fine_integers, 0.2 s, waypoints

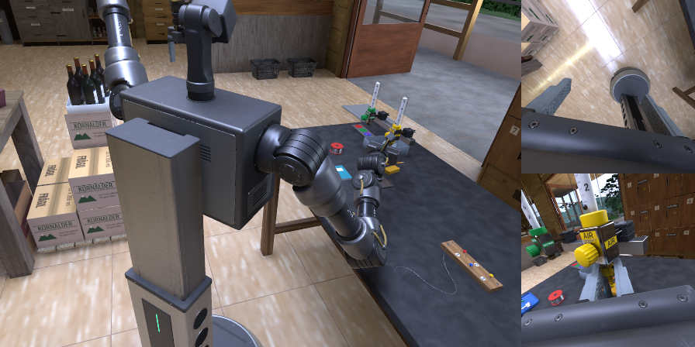R 692 -378 236, 99 -11 0, -11 -99 0, 18. L 475 419 435, 0 0 -100, 0 -100 0, 110. Base. Camera -572 -505 820, 74 39 -54, 50 -86 6
69199,-37847,23558,21636,-1145,21640,1830,47530,41850,43482,-31412,-7,11,11000,0,0,0

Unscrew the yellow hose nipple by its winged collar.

69228,-37841,23641,20583,-3087,20577,123,47508,41879,43474,-31417,-8,4,11000,0,0,1
